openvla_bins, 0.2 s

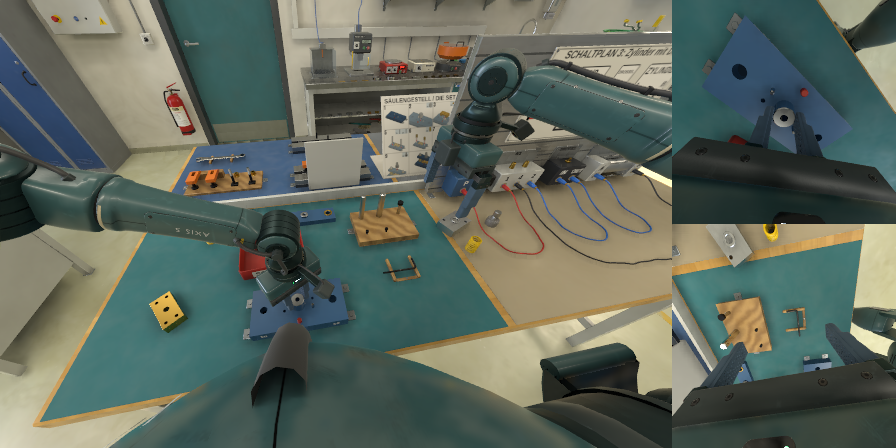R 229 -65 470, -1 70 71, 25 69 -68, 110. L -85 163 491, 1 70 71, -76 46 -45, 29. Base. Head -10 45. Camera 519, 0 -71 -71

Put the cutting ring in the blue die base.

128 128 128 128 128 128 255 128 133 134 128 128 128 0 128 128 128 128 128
